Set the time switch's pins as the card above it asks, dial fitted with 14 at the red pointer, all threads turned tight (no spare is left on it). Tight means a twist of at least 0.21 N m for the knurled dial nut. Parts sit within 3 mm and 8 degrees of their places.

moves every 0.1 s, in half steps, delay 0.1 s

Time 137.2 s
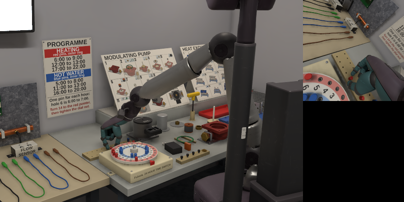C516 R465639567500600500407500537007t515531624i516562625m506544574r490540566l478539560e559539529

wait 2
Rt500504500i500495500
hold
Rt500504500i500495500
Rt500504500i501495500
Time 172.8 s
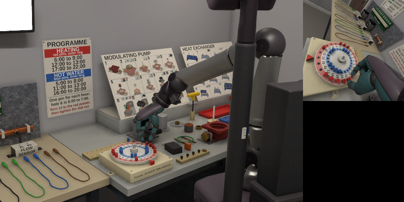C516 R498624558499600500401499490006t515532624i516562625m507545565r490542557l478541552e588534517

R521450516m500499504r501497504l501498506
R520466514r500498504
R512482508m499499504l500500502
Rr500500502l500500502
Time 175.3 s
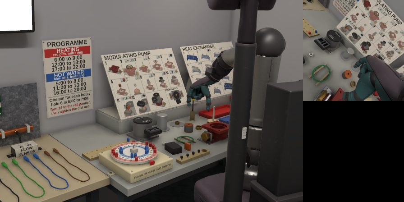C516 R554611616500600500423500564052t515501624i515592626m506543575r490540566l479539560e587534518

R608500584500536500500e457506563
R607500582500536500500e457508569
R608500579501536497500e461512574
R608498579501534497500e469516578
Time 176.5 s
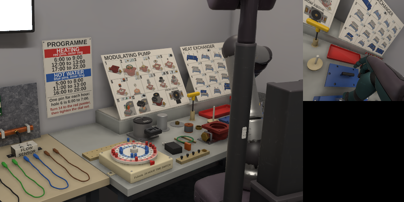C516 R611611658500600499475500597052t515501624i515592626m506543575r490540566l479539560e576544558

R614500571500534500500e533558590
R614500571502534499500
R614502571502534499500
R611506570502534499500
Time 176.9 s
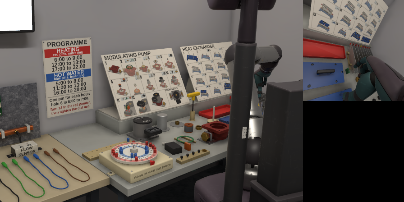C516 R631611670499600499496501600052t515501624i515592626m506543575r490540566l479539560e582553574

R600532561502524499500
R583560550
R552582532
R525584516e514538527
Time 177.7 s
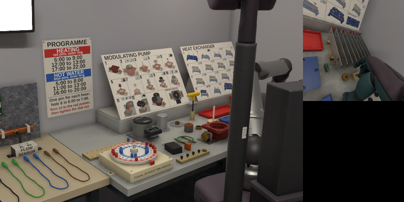C516 R652628684500600500511500599052t515501624i515592626m506543575r490540566l479539560e595570589

hold
R499498498
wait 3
R499498496
R497496497
R497496497
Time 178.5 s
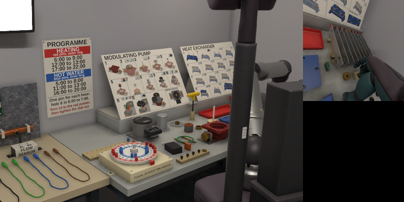C516 R652630684500600499511501599052t515501624i515592626m506543575r490540566l479539560e594571590

hold
hold
R499500496500502500500
R500502496500508500500
R500506494500514500500
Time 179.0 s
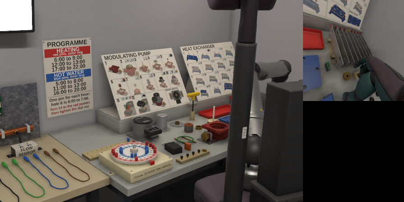C516 R651630684500600499511501599052t515501624i515592626m506543575r490540566l479539560e594571590

R500510494502512499500
R498512494
R499512496
R499512498500502500500
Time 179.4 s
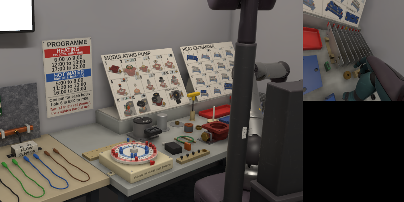C516 R651631683500600500518500598052t515501624i515592626m506543575r490540566l479539560e592570589

R499512498
R499514498
R499514498
R499514498
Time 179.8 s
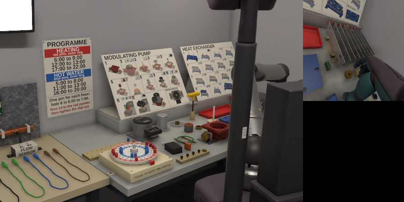C516 R651634683500600500519500598052t515501624i515592626m506543575r490540566l479539560e592571590

R499512498
R501512497
R499512498
R499514498
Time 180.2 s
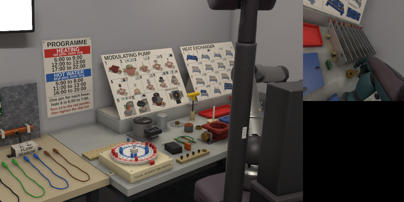C516 R651636683500600500519500598052t515501624i515592626m506543575r490540566l479539560e592571590

R499512498
R499512498
R499512498
R499512496
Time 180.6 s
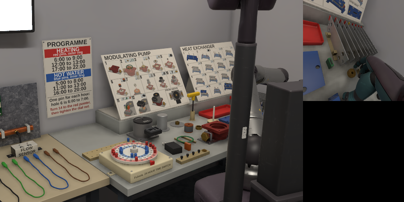C516 R651639683500600500519500598052t515501624i515592626m506543575r490540566l479539560e592572591

R499510496
hold
R499502498
hold
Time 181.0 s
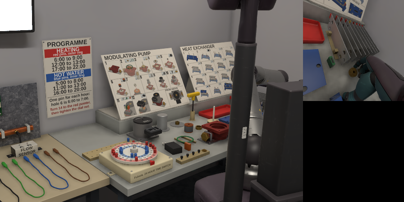C516 R651641683500600500519500598052t515501624i515592626m506543575r490540566l479539560e592572591

hold
hold
Rt500510501i500493500
Rt500514501i500489500
Rt500512500i500490500
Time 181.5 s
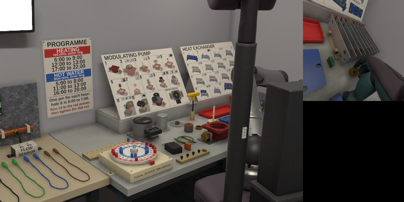C516 R651641683500600500519500598045t515506625i515588626m506543575r490540566l479539560e592572591

Rt500509500i500505500
Rt500508500
Rt500499500i500495500m500500499l500500499
Rt500498500i500499500l500499500
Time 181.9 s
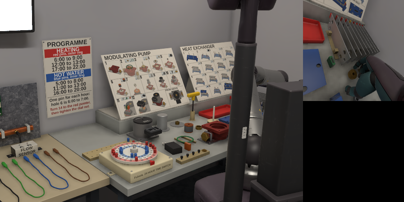C516 R651641683500600500519500598033t515518625i515589626m506543575r490540566l479539560e592572591

Rt500503499i500491499
Rt500504499i500491499
Rt500503500i500490500m500500501
Rt500503500i500495500
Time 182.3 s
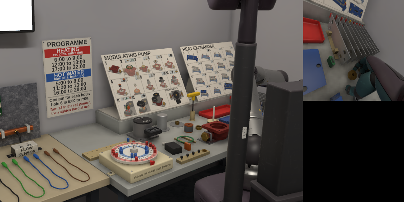C516 R651641683500600500519500598027t515519624i515579625m506543574r490540566l479539560e592572591

Rt500499500l500501500
Rt500504499i500495499m500500499l500501499
Rt500508499i501491499m500500497r500500497l501500498
Rt500511498i501489498l501500497
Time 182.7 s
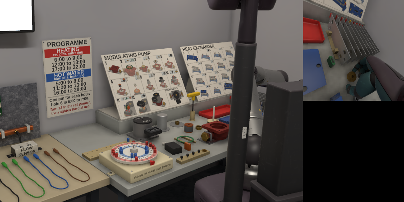C516 R651641683500600500519500598021t515522624i515573625m506543574r490540566l478539559e592572591

Rt500509498i501490498m500500497r500500497
Rt499495501i499504501m500500502r500500502l500500502
Rt500493501i499505501r500500502l500500502
Rt500493502i499506501r500500502
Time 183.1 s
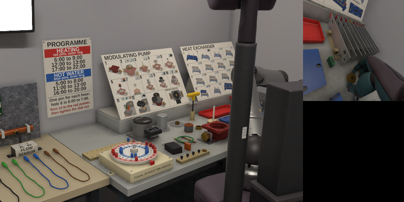C516 R651641683500600500519500598017t515525624i515570625m506543572r490540564l479539558e592572591

Rt500497500i500502500r500500501l500500501
Rt500501500i500499500
hold
Rt500505500i500495500
Rt500505500i500495500
Rt500505500i500495500
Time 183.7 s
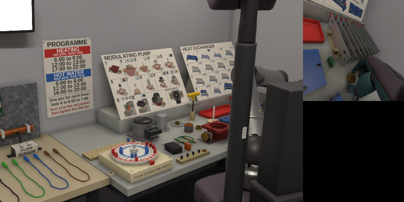C516 R651641683500600500519500598018t515524624i515570626m506543574r490540566l479539560e592572591

Rt500504500i500495500
Rt500499500i500498500
Rt500506498i501492498m500500499r500500499l500500499
Rt501513496i502487496m500500497r500500497l501500497
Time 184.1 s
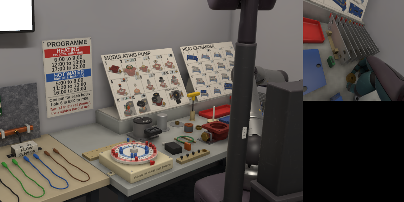C516 R651641683500600500519500598015t515525625i515567626m506543574r490540566l479539560e592572591

Rt501518495i502484495
R499494498m500500497r500500497l501501497
R499482498i502484495m500500497r500500497l501500497
R499466498m500500497l500500498
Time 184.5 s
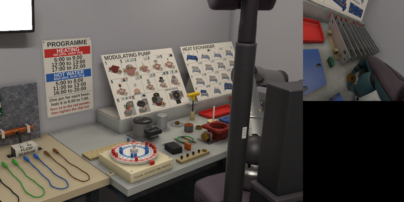C516 R651641683500600500519500598012t515527624i515566625m506543570r490540562l479540556e592572591

R499444498m500500497r500500497l500500498
R499422498e499486492
R499400498m500500497r500501497l500501498e502484489
R494386496501494502500e504482483
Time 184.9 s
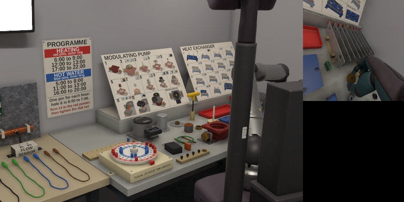C516 R651634683500600500519500598013t515527624i515566625m507543567r490540559l479540554e592570590

R482382487501480502500
R464394473500466500500m500501498r500501499l500501499
R436426455500458500500
R414458442500454500500
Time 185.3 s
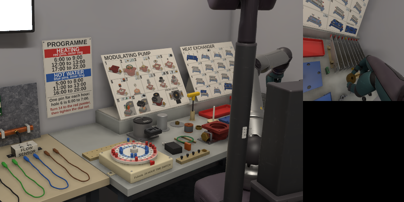C516 R648613681500600500506500600013t515527624i515566625m507544564r490541557l478541552e593566586

R399482435501452502500t502517495m500501499r499501499l500501499
R396492432500452500500e458442439
R395496430500452500500e460448438
R393498431500454500500e464454439
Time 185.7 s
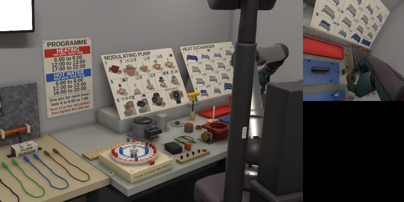C516 R631609670500600500478500598013t515527624i515566625m507545563r490542556l478542551e588555576

R395498430499454503500e473458438
R396498432498454501500e477460438
R398498431498452501500e480464441
R396498432500452500500e482468440
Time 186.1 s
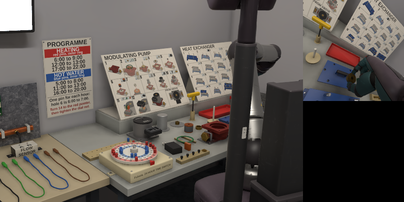C516 R613609659500600500452500588013t515527624i515566625m507545563r490542556l478542551e582547565

R395498430500452500500
R395498430499454503500
R397498429498454501500
R399500429498454501500
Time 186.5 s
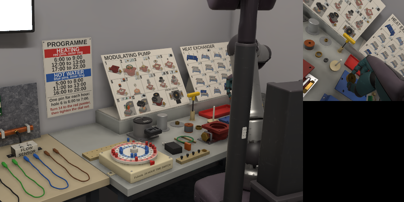C516 R595609647500600500430500571013t515527624i515566625m507545563r490542556l478542551e579541554

R401500428500452500500
R400498426501452502500
R402498426501452502500
R401498424498454501500
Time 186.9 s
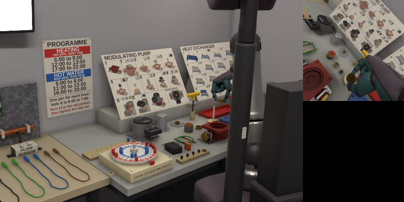C516 R577610635500600500413500549013t515527624i515566625m507545563r490542556l478542551e579538544

R403500423498454501500
R404500420498454501500
R408500419500452500500
R407498417500452500500
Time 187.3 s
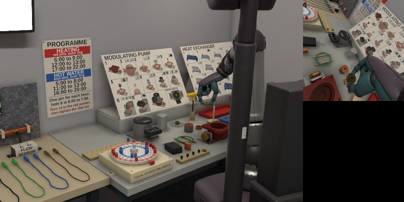C516 R560610622500600500403500523013t515527624i515566625m507545563r490542556l478542551e579536536

R409498416500452500500
R409498416499454503500
R410500414498454501500
R412500413498454501500
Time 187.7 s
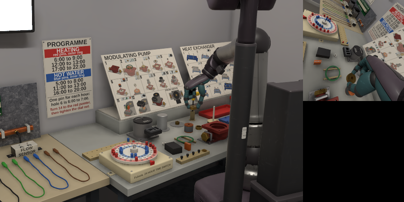C516 R546610609500600500400500498013t515527624i515566625m507545563r490542556l478542551e581535529

R414500412500454500500
R416500412501454502500
R415500410501452502500
R416500407498452501500
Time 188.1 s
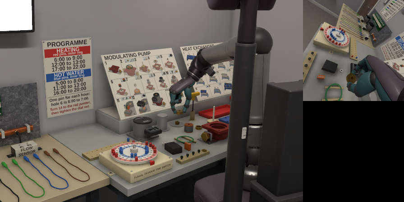C516 R529610593500600500405500468013t515527624i515566625m507545563r490542556l478542551e581534526

R418502407498452501500
R420502406498454501500
R422502405500454500500
R424500405500454500500
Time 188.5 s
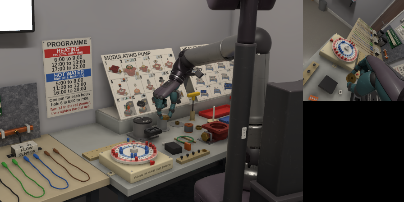C516 R515611577500600499418500442013t515527624i515566625m507545563r490542556l478542551e581534525

R424500405500454500500
R423500403499454503500
R425502402499454503500e463504509
R428504403499454503500
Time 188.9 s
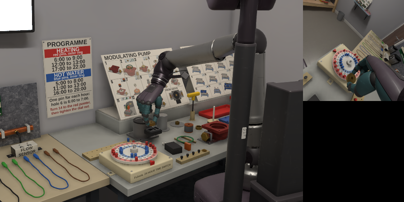C516 R501611560500600500437500422013t515527624i515566625m507545563r490542556l478542551e578535527

R432514408500452500500
R440528420500452500500
R461542446500454500500
R481548471498458501500
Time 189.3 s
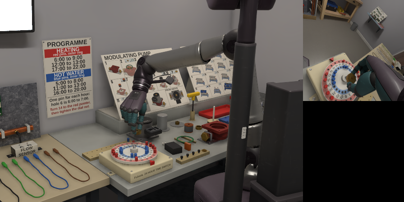C516 R489614545501600500462500407013t515527624i515566625m507545563r490542556l478542551e569536529

R496538489499472503500
R501524497
hold
hold
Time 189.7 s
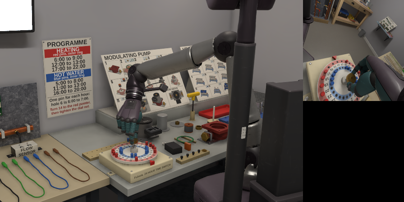C516 R488621543500600499477499403013t515527624i515566625m507545563r490542556l478542551e563538533

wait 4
R504498500
hold
hold
R504498499
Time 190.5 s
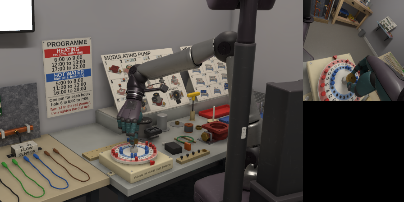C516 R488621543500600499477499403013t515527624i515566625m507545563r490542556l478542551e563538533

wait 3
R503502497
R503504497
R503508497
R502510499
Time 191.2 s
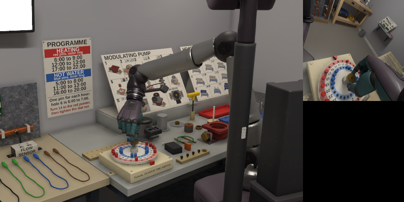C516 R488621543500600499477499403013t515527624i515566625m507545563r490542556l478542551e563538533

R502514499
R502514499
R504512499
hold
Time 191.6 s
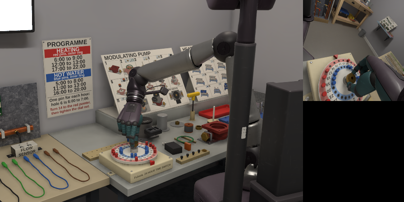C516 R488623543500600500477499403013t515527624i515566625m507545563r490542556l478542551e562538533

hold
R502498499
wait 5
R501500497500520500500
R501500497500540500500
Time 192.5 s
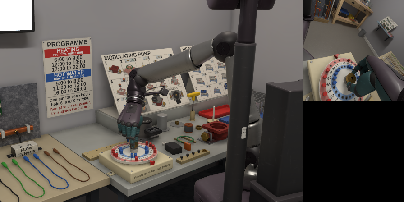C516 R488624543500600499477499403013t515527624i515565625m507545563r490542556l478542551e562538533

R501500497500562500500
R502500499500574500500
R502500499500582500500
R504498499502586499500
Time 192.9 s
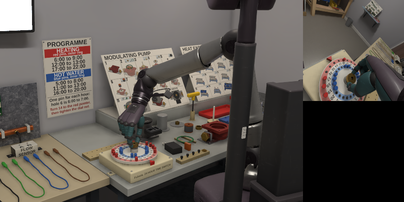C516 R488624543500600499449499414014t515527624i515565625m507545563r490542556l478542551e568536530

R504500499502586499500
R504500499501586502500
R502500499501580502500
R502498499501572502500
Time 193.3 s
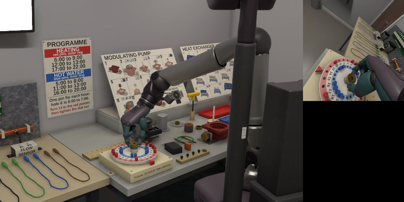C516 R488624543500600499410500455013t514527624i515565625m507545563r490542556l478542551e579534522

R502498499500548500500
R502498499500526500500
hold
hold
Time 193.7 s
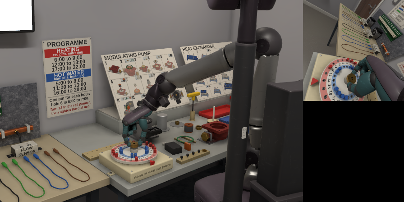C516 R488624543500600499402500481013t514527624i515565625m507545563r490542556l478542551e586534519

Rt504517496r500501499
R502500499t503513497i502489497r500501500
Rt501504499i501496499
Rt500499500i500501500r500499500
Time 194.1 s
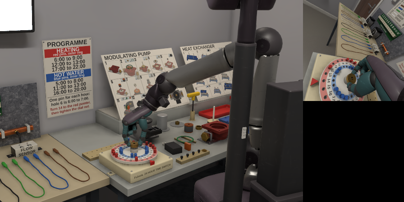C516 R488624543500600499402500482015t514526624i515566625m507545563r490543556l478542551e586534519

Rt500497500i500503500
Rt500497500i500504500
hold
Rm500499502r500499502l500499501
Ri500502500m500499506r500497503l500498504
